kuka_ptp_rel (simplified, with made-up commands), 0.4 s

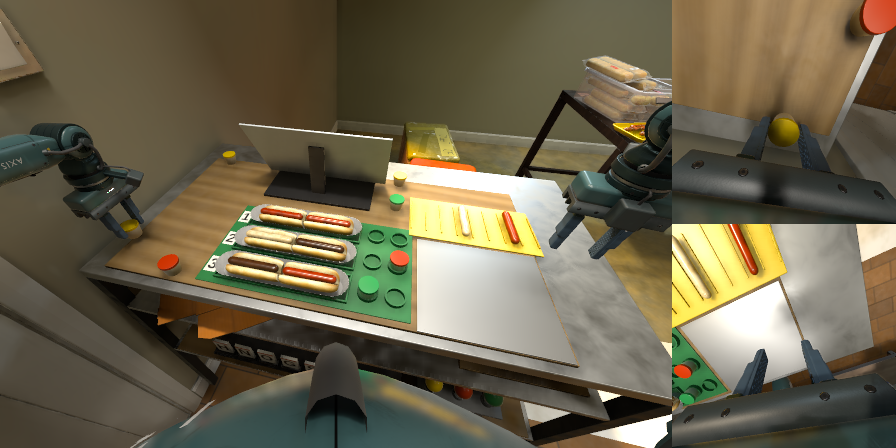R joints 115 78 -112 108 -84 91 51, 400 -401 148, -1 0 -100, -38 -92 0, 48. L joints 90 55 -103 58 -83 79 -100, 542 478 53, 1 0 -100, -98 22 -1, 39. Torso joints 405. Base. Head 0 44. Camera 112 0 477, 72 0 -70, 0 -100 0

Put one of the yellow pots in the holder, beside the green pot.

L: PTP_REL {A1 6.12, A2 2.54, A3 -0.46, A4 18.95, A5 -1.76, A6 3.68, A7 16.35}
L: GRIP(37.7)
